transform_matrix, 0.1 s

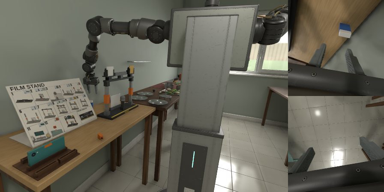R 543 -250 370, 0 0 -100, 0 100 0, 110. L 201 793 138, 26 5 -97, -19 98 0, 48. Camera -851 25 417, 93 30 -23, 32 -95 4
right matrix: -1.000 0.000 0.000 0.543 0.000 1.000 0.000 -0.250 0.000 0.000 -1.000 0.370; gripper: 0.110
left matrix: -0.948 -0.190 0.256 0.201 -0.184 0.982 0.047 0.793 -0.261 -0.002 -0.965 0.138; gripper: 0.048

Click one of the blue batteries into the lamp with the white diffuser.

right matrix: -1.000 0.001 -0.001 0.543 0.001 1.000 0.000 -0.250 0.001 0.000 -1.000 0.369
left matrix: -0.941 -0.215 0.263 0.189 -0.208 0.977 0.056 0.808 -0.269 -0.002 -0.963 0.105
